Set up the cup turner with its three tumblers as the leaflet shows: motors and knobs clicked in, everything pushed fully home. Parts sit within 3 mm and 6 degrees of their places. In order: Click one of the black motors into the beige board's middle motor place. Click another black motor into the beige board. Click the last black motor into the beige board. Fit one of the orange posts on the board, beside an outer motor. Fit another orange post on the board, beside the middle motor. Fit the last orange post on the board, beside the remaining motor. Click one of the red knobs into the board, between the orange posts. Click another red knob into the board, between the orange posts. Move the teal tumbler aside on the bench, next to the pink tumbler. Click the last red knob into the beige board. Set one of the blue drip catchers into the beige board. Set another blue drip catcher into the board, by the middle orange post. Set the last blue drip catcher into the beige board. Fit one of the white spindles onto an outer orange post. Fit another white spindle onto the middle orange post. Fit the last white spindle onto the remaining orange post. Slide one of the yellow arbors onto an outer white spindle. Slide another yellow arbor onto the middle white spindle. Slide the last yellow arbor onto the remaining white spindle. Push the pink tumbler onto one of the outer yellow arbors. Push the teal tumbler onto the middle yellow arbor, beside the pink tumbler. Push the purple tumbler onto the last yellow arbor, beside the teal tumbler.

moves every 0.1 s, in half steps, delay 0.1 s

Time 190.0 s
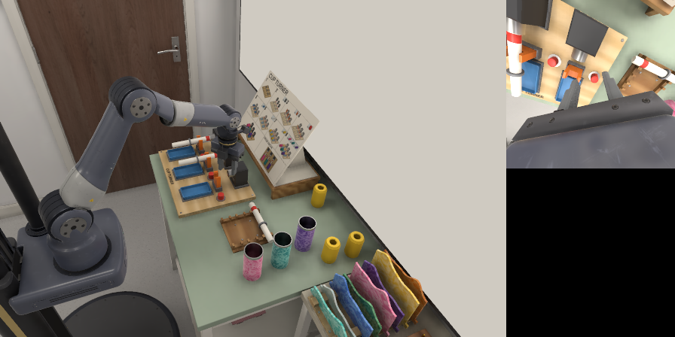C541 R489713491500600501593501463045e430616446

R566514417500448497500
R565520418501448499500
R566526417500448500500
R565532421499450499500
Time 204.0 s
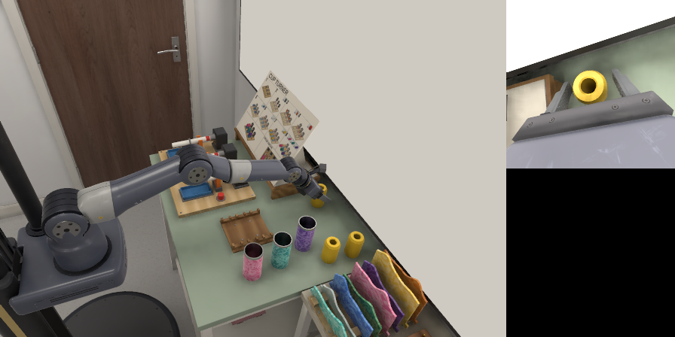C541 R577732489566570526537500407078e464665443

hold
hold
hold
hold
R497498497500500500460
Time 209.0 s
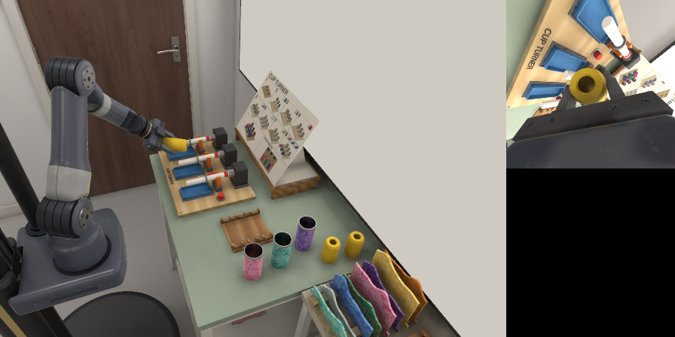C541 R428713530566570527495469595050e384609461

R415522536467464486500
R422520534470466488500
R441526525477474492500
R464540516486484495500
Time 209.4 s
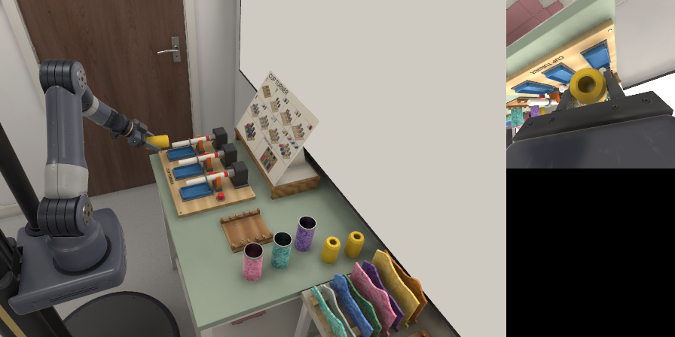C541 R410719539566570527468494595050e376615469

R486546509493492496500
R503546506
R516534504
R521514506
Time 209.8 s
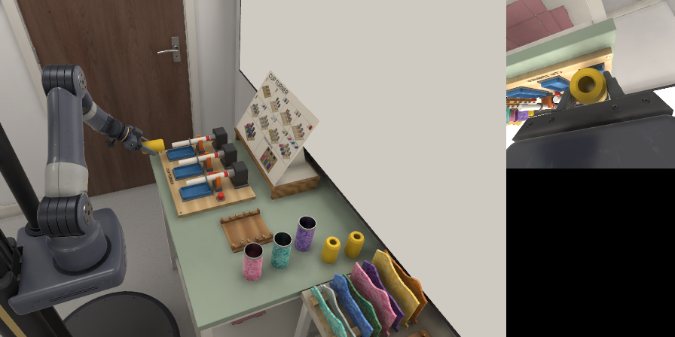C541 R407729541566570526463500593050e375621475

R519500506
R513498504
hold
R504498498
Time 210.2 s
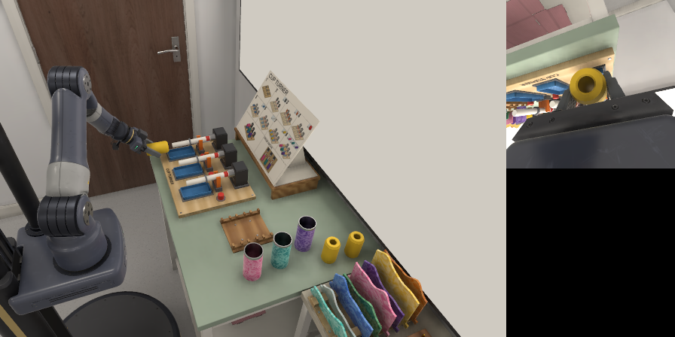C541 R411730542566570527463499593050e376622476

hold
hold
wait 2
R504498501
R509498503
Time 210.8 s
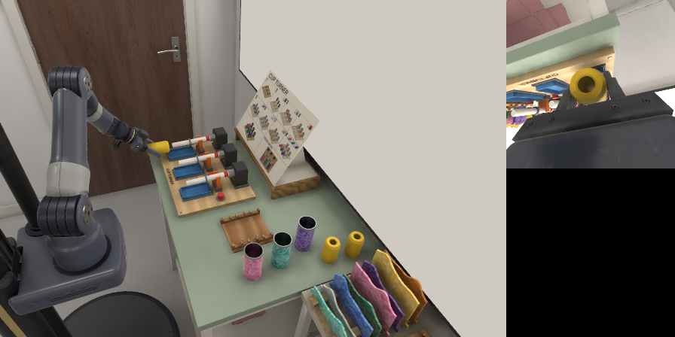C541 R411729542566570527463500593050e377622476

R513498504499500501500
R514498505
R519498506501500501500
R524498509
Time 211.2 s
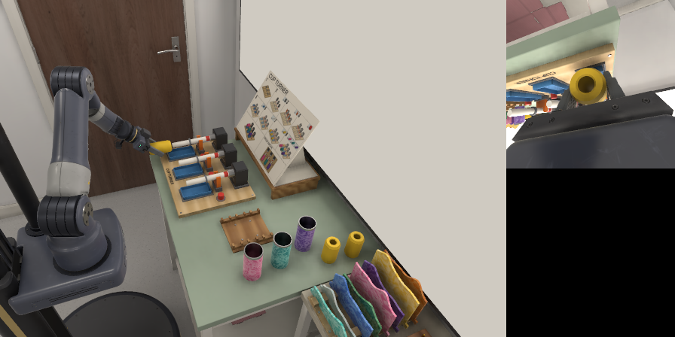C541 R414729544566571526463500593050e379622476

R533498511
R539498514
R543498515
R542498517
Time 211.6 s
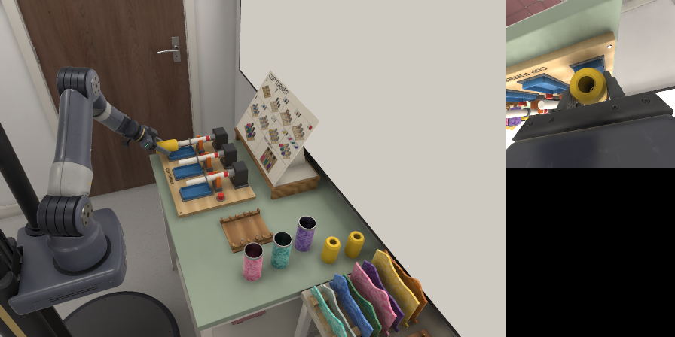C541 R422729547566571526463499593050e384623478

R539498514
R536498511
R526498508
R519498506
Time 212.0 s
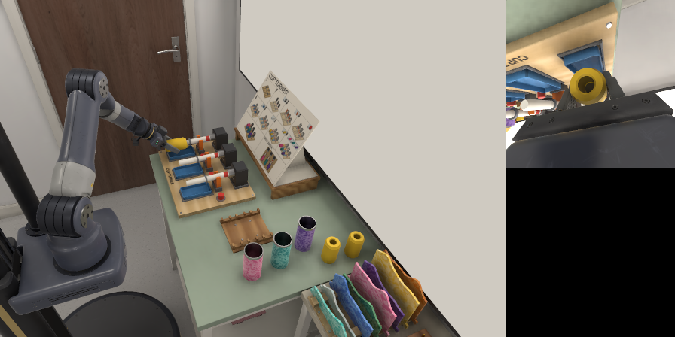C541 R430729550566571527463499593050e388625479

R510498504
R507498501
R507500501
hold
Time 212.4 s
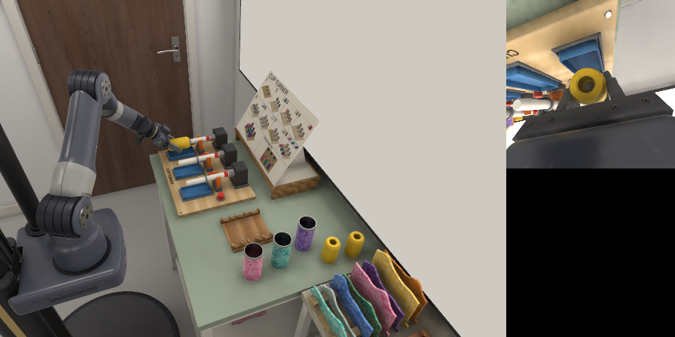C541 R431729551566570527463499593050e388625479

hold
R507500501500500500516
hold
hold
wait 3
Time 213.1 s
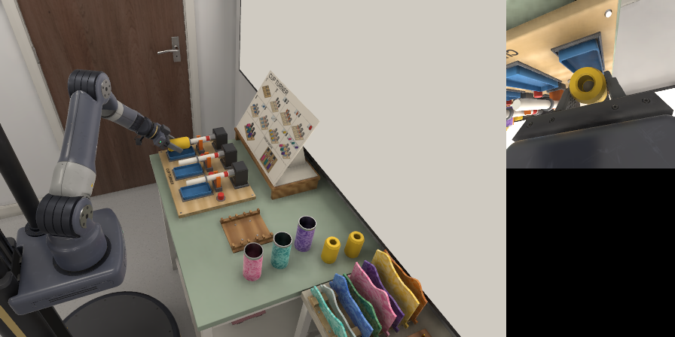C541 R432729551566570526463500593060e389626479

hold
hold
R500496497
R500488497
R500478497
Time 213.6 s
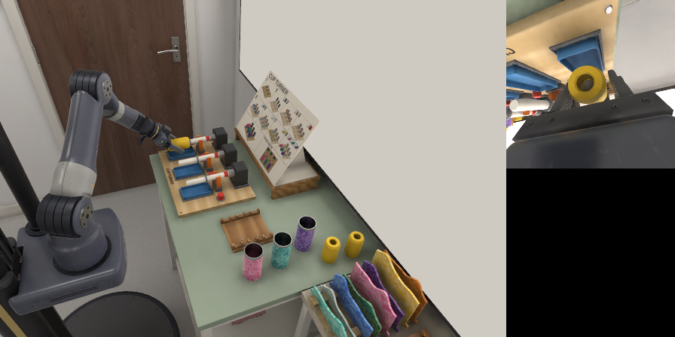C541 R432729551566570526463500593066e389625479

R500462497
R499444499
R500428497
R500418497
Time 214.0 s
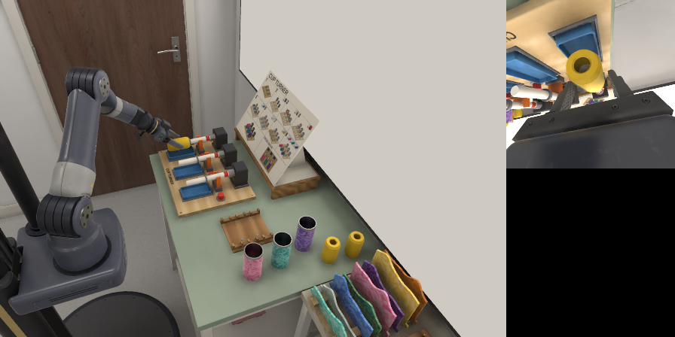C541 R432719551566570527463500593066e388619473

R501432499
R500456500
R501478499
R500494497
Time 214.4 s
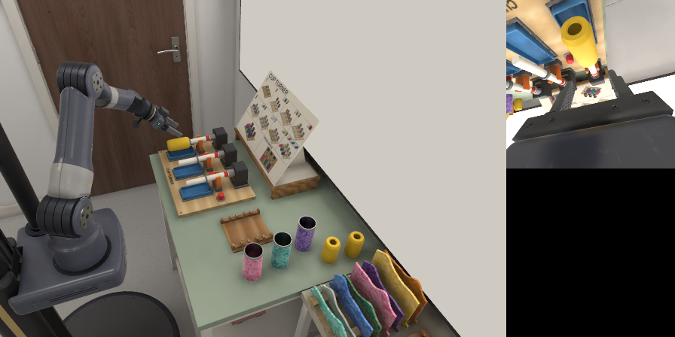C541 R432707551566570527463499593066e387615469

hold
hold
B500499500
B500490500
B501476500
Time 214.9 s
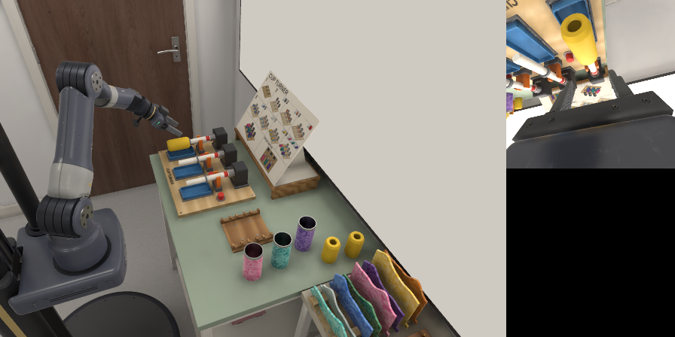C541 R432707550566570526463500593066e388615467

B502462500
B502453500
B501452500
B501461500
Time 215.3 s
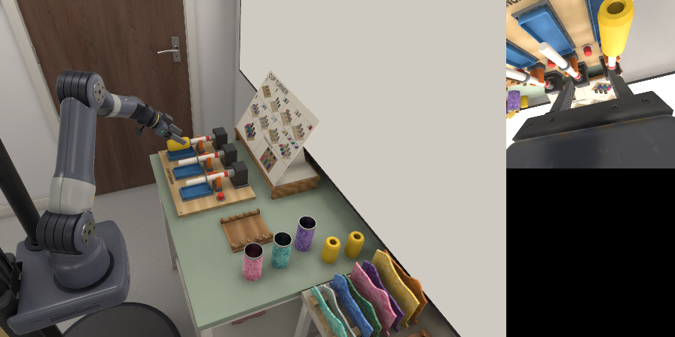C541 R441707532566570527463499593066e396615450

B501475501
hold
hold
hold
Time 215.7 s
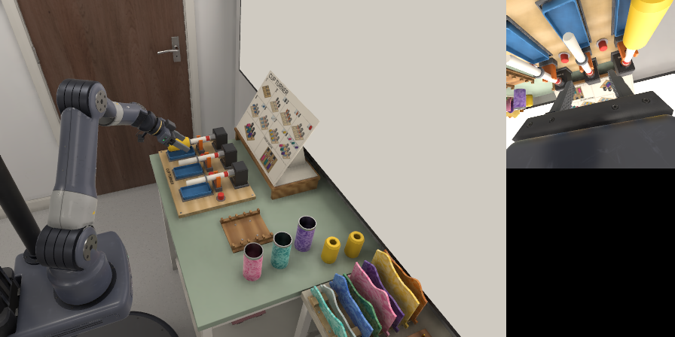C541 R443707527566570527463499593066e398615444

hold
hold
hold
hold
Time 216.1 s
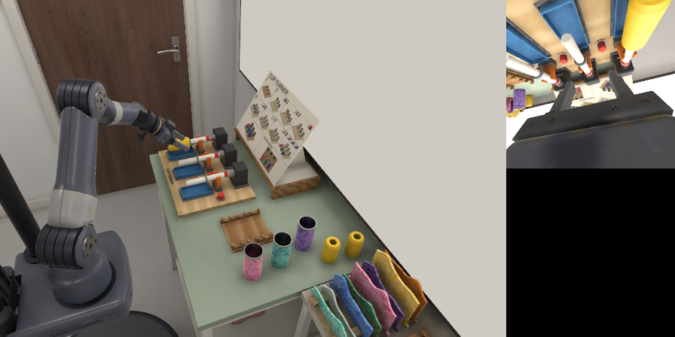C541 R443707527566570527463500593066e398615444

R511498491503506503513
R523500484507512504500
R543502469512522508500
R562502457517532513500
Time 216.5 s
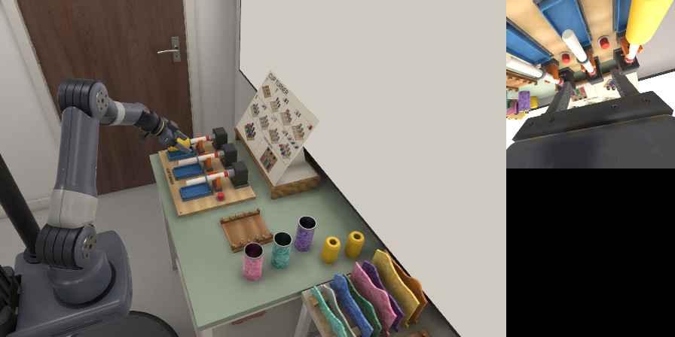C541 R448707523566571524472494596079e400614443

R580502446523540516500
R588504440525544517500
R591504437526548519500
R590504439526548519500
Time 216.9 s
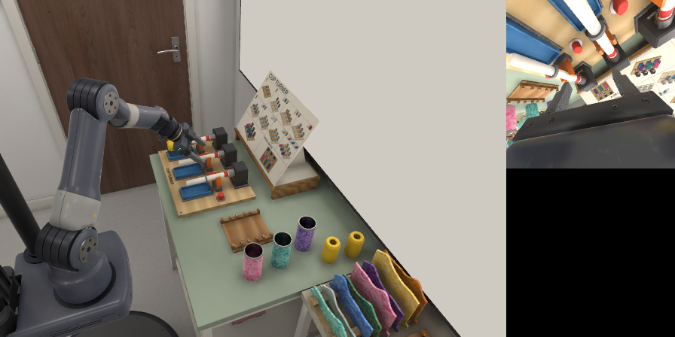C541 R467708511562576517506474596079e410612438

R591504437526546516500
R593502438526546516500
R593502438529548516500
R590502441529546513500
